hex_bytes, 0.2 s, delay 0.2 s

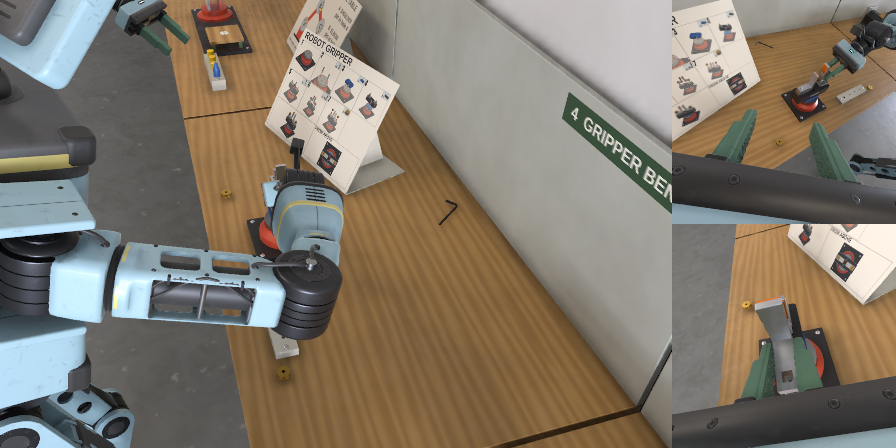R -105 779 1078, -23 58 78, 96 -1 29, 21. L -358 568 1350, 75 57 -33, -40 0 -92, 60. Base. Camera 938, 0 63 78, 100 -1 0

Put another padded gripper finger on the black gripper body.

7C9801828800800800FEB800800800800800800756800800800
